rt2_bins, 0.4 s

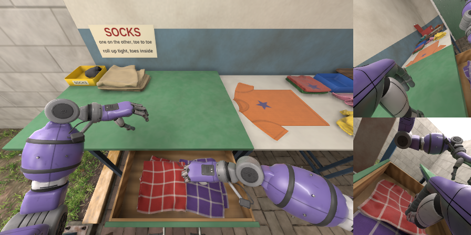R 302 -44 776, 8 36 -93, 9 92 37, 0, tips 15 45 123, 21 51 126, 5 48 125, -13 47 122. L 476 152 913, 19 -36 -91, -42 81 -41, 51, tips 15 -14 125, 21 -80 125, 4 -80 126, -13 -80 122. Base. Head 0 48. Camera 174 0 1282, 67 0 -74, 0 -100 0

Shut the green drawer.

0 119 103 142 141 129 105 255 126 121 132 129 132 130 128 131 130 128 131 128 128 128 128 128 128 128 118 128 128 128 128 128 128 128 128 128 128 128 128 128 128 128 128 128
